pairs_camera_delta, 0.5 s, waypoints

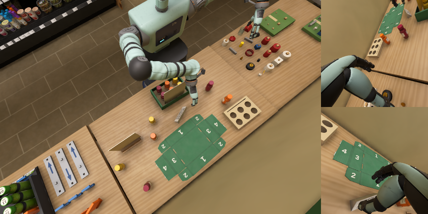R 190 -49 859, 5 33 94, 17 93 -33, 54, tips 13 6 104, 18 73 106, 3 73 105. L 545 -463 877, 6 33 94, -1 -95 33, 81, tips 13 10 103, 18 -89 104, 3 -90 105. Base. Camera 956, -6 -32 -95

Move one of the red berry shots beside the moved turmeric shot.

R: position x=+141 y=-120 z=+35 rotation rx=-0.3 ry=-3.3 rz=-10.2 grip=+1 thumb thumb_x=+0 thumb_y=-1 thumb_z=+0 index index_x=+0 index_y=+0 index_z=+0 middle middle_x=+0 middle_y=+0 middle_z=+0 | L: position x=+0 y=+0 z=+0 | base forward=+0 left=+0 turn_left=+0.0
